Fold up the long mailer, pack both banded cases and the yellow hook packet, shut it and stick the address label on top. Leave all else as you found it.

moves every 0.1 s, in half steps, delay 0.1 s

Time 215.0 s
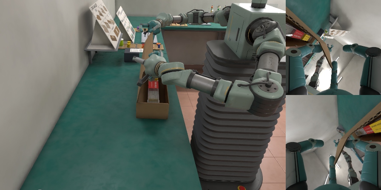C530 R506591579453516413581547465056t500464637i531522637m468514637e598582659 L501591470460516590416454471057t500535637i532478637m468485637e588585387

R545520498505500593500i499492500m502507500 L547520499505500593500i498509499
R540524498502500594500i499491500 L542524498505500593500m502493500
R537526499502500594500m502508499 L537526499505500593500i497509499m502493500
R528530500502500591500i498491499m502508499 L530528498504500592500i497509499
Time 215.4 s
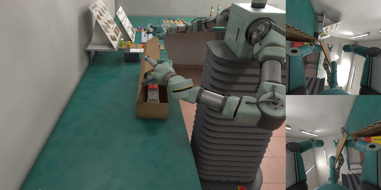C530 R513593579451495413552579467056t500464637i532520637m469515637e607596657 L508593470458495591446422470056t500535637i532480637m469484636e598599388

R523532500502500591500m501508500 L521530499505500591500m501493500
R514532501502500588500 L516532500505500588500i496509498
R510532500503500584500i498492498m500507500 L511532499505498583500
R507526501503502571500 L507526501503498571500m501496500
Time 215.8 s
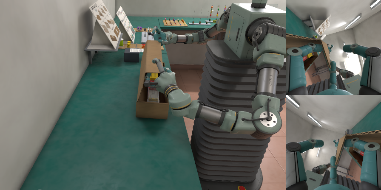C530 R517597579458475413511594468055t500464637i531518637m470518636e610615647 L512597470465475590486406469056t500535637i532482638m470481636e601617399

R504518501503502551500i498493498 L504518501503498551500i497508497
R500502500501500508500m500505501e491502493 L499500502500500510500i497507497
R492486501499500466500i498494498 L493484499498500468500m500497500
R484474500498500432500 L483472499495500432500
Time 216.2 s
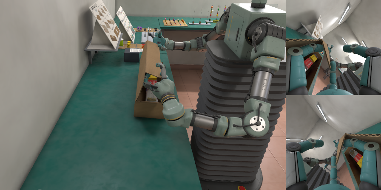C530 R517601579466465413484594468055t500464637i531517637m470519636e607623639 L513601470473464590513407467055t500535637i531483637m470481636e599625407

R476468501497500413500 L474468500495500412500e496412425
R469468501496500405500i498497499m500503501 L467468500496500405500m500498501
R460468502496500402500i498498499 L462468500496500402500i498503498m499499501
R456472501496502402500i499499499m499502500 L456472501496498402500
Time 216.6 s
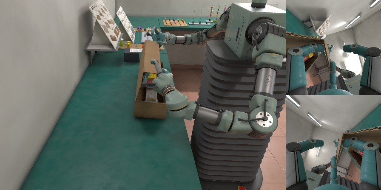C530 R513597579456479413521592467054t500464637i530514636m470520637e607612648 L509597470463479591476408469054t500536637i530486636m470480636e599614397

R455474505496502405500i499500499 L454474500496498405500i498502499m499500500
R457478512496504405500i499501500m499501500 L456476491495498407500i499501499m500501500
R460480525496504408500i500502500m499500500 L458478479495498407500i499500500
R465482551496502408500i500503500 L462482452494498408500i499499500m500502500
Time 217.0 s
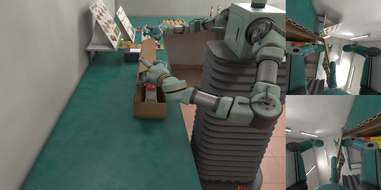C530 R506594579451501413563570466054t500464637i530514636m469520637e601594656 L502594471458501591435430471054t500536637i530486635m469480637e591596389

R469486578497502411500i501503501m500499500 L464486426495498409500i501497501
R475488600497502416500m501499500 L469488404496498415500i501496502
R482488606497502423500m501498500 L472488396497498423500i502497501
R490490581498500445500 L484490421498498445500
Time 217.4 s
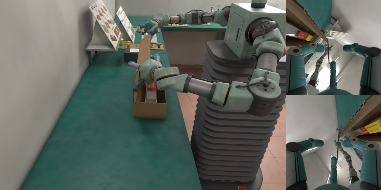C530 R501593588456522413587534465055t500464637i530517636m469520637e595580658 L496593462463522590410466472054t500536637i530484636m469482637e585582388

R497492549499500466500 L492492453
L499496482498500486500
hold
hold
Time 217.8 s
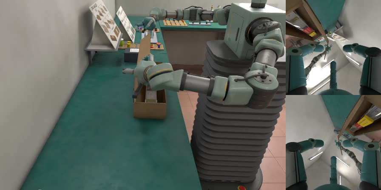C530 R499593598462531413593512464055t500464637i530517637m469518637e592575658 L494592452469531590405488471055t500536637i531482636m469482637e582578388

hold
R491498524516490515500t500498503i504503505m496502505 L489498476486510514500t500502502i503498505m497498504
R480500548532478528500t500490509i510506509m489506509 L476500453471522530500t500510509i508495509m491495509
R471502569547468540500t500487509i512507509m488506509 L464502433458532543500t500513509i511494509m488493509
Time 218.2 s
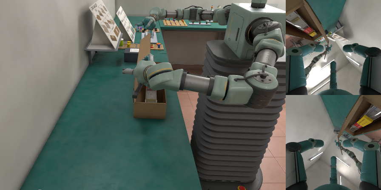C530 R499593599463532413593512465056t500464637i531518638m468519638e592575658 L494593451470532590405488472057t500536637i532482637m468482638e581577388

R468504576552464544500i509505505 L459506429452536548500i509495505
R464512571555464546500 L455512434450536550500i505497502
R462520561555464546500m499501500 L455520444449538552500
R455534544555464546500t500498500 L450536463450538550500t500502501
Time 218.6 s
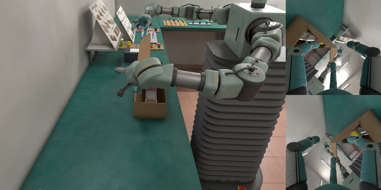C530 R494594610469546417591538487083t500451646i543525646m456525647e584571654 L487594441476546586408462494083t500548646i543475646m457475647e573573393

R447550525554464545500 L446550481450536550500t500502500
R441564507552464544500 L442564500452534548500
R441570497547468540500 L441568510454532545500
R458552492536476529500 L459554511467524532500
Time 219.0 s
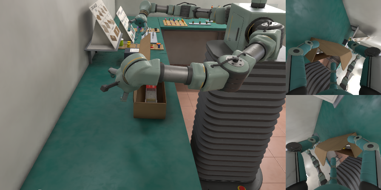C530 R487601615471561426579559517085t500450646i543525646m456525647e574569648 L479601436478560576422442523085t500550646i543475646m456475647e563570400

R477530494 L477530507
hold
hold
L504498501499500502500
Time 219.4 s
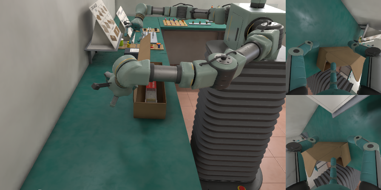C530 R481609615471568433569564534085t500449646i543525646m456525647e569570644 L473609437477568570434436539085t500551646i543475646m456475647e558571405

hold
hold
hold
hold
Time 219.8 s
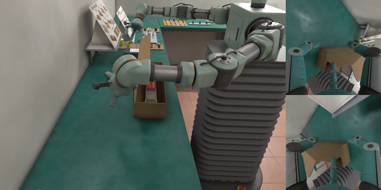C530 R481609615470568433569564534085t500449646i543525646m456525647e569570644 L473609437476568569434436540085t500551646i543475646m456475647e558571405

hold
R503496500 L502496501
L502498501
hold
hold
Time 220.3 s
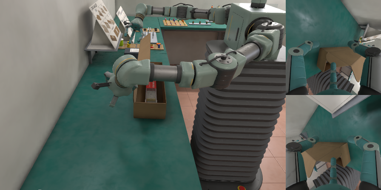C530 R481609615470568433569564534085t500449646i543525646m456525647e569570644 L473609437476568569434436540085t500551646i543475646m456475647e558571405

hold
hold
R514510488500500503500 L519508508499500502500
R526520480499500504500 L531516512500500503500
R531520476 L537516514
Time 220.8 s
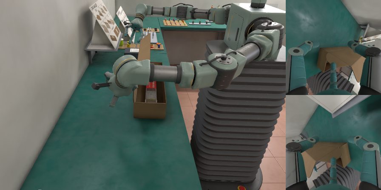C530 R481609614470568433569564534085t500449646i543525646m456525647e569570644 L474610438476568569434436540085t500551646i543475646m456475647e558571405

R531512481 L534510512
R527502488 L529502508
R526502490 L528500507
R528500487501498498500 L528500510498500499500
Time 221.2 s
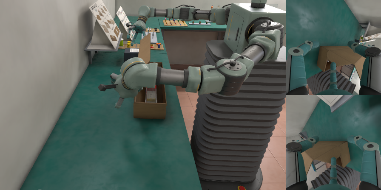C530 R485612612469567433568565534084t500449646i543525646m458525646e574572648 L479612439475568569435435540084t500551646i543475646m458475647e564574400

R534500483504496498500e516494512 L533500513497502498500m498500500
R540500478505494494500m496500500e514488511 L542502518494506495500
R547502473506490489500m495499501 L550502524492510491500m495500500
R550502466507490488500 L553502529493510489500m493501500
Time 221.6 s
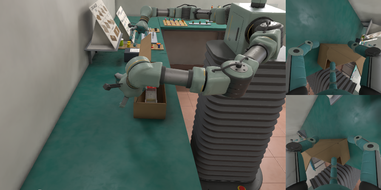C530 R490612610472569433568563537083t500449646i543525646m459526646e577572650 L483612441477569568435437542082t500551646i543475646m461474646e567574397

R548502462507490488500m494498501 L553502537493510489500
R542500457507488491500 L546500542493512492500m492501500
R534498453507486495500 L540498547491514495500
R525496449508482499500m496499500 L530496552490520500500m493502501
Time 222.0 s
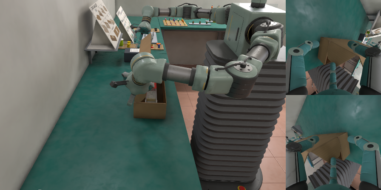C530 R497613604480573435569558543085t500449646i543525646m456525647e579570652 L491613446485573567434442548085t500551646i543475646m457474646e570573395

R516494441510476503500 L520494559490524503500
R507492437511470506500 L510494564491530505500
R499492433511464509500m497499499 L502492565491536508500
R492490433511460511500 L498492567490540513500m499502500
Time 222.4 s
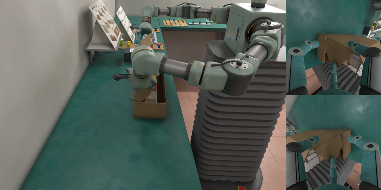C530 R499612596487576436562556555085t500449646i543525646m455525647e577569650 L494612454492576564442444559087t500551646i543475646m453474647e567572397

R487490436510460513500 L495490565492540514500m500502500
R490492451507470511500 L496492548493530512500m501502500
Rm500499500 L499494530497518508500m502502500
R500496487502492504500 Lm503502500
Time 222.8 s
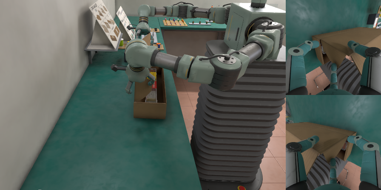C530 R498612587495579438547556568086t500449646i543525646m453525646e569567644 L493612463500579562458444572087t500551646i543475646m452474647e560571403

Rm501499500 Lm504502499
Rm502498500
Rm502498501 Lm504502500
hold
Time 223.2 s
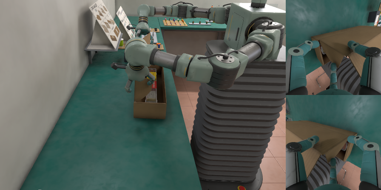C530 R498611586495579439545557569086t500449646i543525646m455525646e568567643 L493611464500579561461444573085t500551646i543475646m455475646e559570404

Rm502499501
L500498500
hold
L500498500
hold
Rm501498500
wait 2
R513492493490486523500 L511492509512516520500
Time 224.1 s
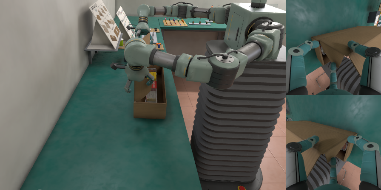C530 R497611586495579439545557569085t500449646i543525646m456525647e568567643 L492611464500579561460444573084t500551646i543475646m457475647e559570404

R523486487482472542500 L520486516522532540500
R531484486479464552500m501499499 L528484517526538551500m500501500
R534484486481466554500 L532484515523534551500
R533486488485472552500 L533486510520528549500
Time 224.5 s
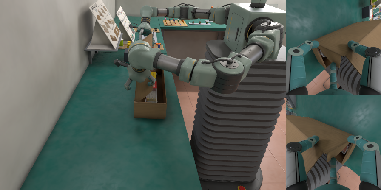C530 R500610584490573432524568569085t500450646i543525646m456525647e572570647 L494610466496573569482432571085t500551646i543475646m457475647e562573401

R534490489486474550500 L534492509518524548500
R543498491491478557500 L542500505515522555500
R553508491493480563500 L553508504513520564500t500500501
R563518491497486569500 L563518501509514569500
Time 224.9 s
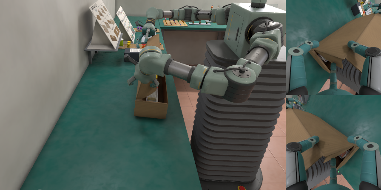C530 R505609583481564425496575566085t500450646i543525646m456525646e581574652 L499609467488564576510425565085t500550646i543475646m456475647e570577396

R569526493499492568500m502499500 L568526501507508569500
R569536493502496568500m502499501 L570534499505504568500
R565542495503498567500t500500501 L567542499503502567500
R558548495503500564500m502498501 L560546499503502564500
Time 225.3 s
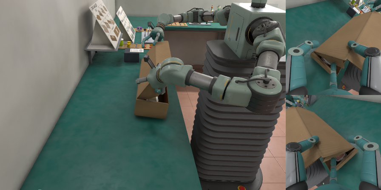C530 R514613582463553424466569564085t500449646i543525646m457525646e596578659 L508613467470554579539431562085t500551647i543475646m456474647e586581387

R551548497504500559500 L551548500504500559500
R535538497504500544500 L537536499502500542500t500499499e551508484
R521524499502500527500m500498500
hold
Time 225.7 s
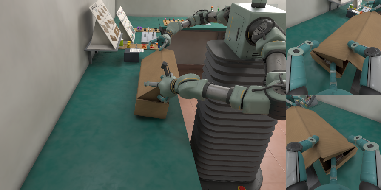C530 R520619582450542425448555565084t500449647i543525646m458525647e608581662 L515619467457542580557444560085t500550647i543475646m457474647e598583382

L503504500m500503500
Rt500501499m499498500
hold
R504500498503500500500 L504498501497500500500
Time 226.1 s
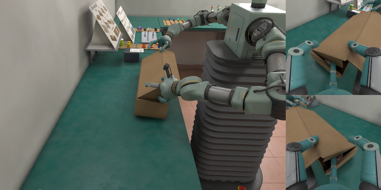C530 R521620582448540424446554565084t500449647i543525646m458525647e610582663 L515620467456541580559446561085t500551646i543475646m457474647e600583382

R508500499517500498500m499498500e488474503 L508500499483500502500
R514500501534500499500 L512500497466500504500m499503500
R518502504550500498500m499498500 L517502495452500503500
R520508503558500497500 L519508495443500504500m500502500
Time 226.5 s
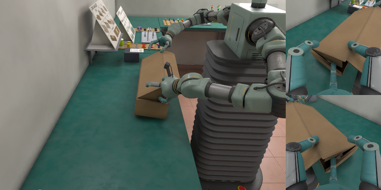C530 R522620582449547428447548570084t500450646i543525646m456525647e609579663 L516620467455548576559452565085t500550646i543475646m456476647e599581382

R519516505561502497500 L521516493439500503500t500499501
R519528505555502498500 L519528492445498505500t500500501m501500500
R516538505546502500500m500499499 L518538494453498504500m500498500
R515548504533502500500m501501499 L517548495469498504500m500498500
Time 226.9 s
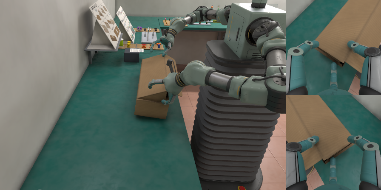C530 R525624582450567445447526581084t500449646i543525646m456524647e606575663 L519624466455567559560474576084t500550647i543475646m456477647e596577382

R514552501t500501501m500502500 L515552497480500502500
R513554500 L512554497e493514505
R513554500m491503502 L508550499
R507550498501500498500m485504503 L503540500
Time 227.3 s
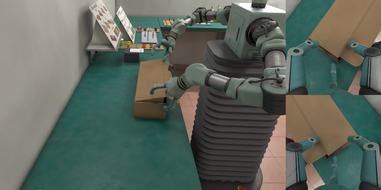C530 R527630583449572454448516584075t500450647i543525646m471522643e604577662 L522632465454573551560482578085t500550647i543475646m456475647e595579383

R502542497t500499499m478508504 L500530500
R499534494m468508506
Rm461510507
Rm456511507 Lt500500499
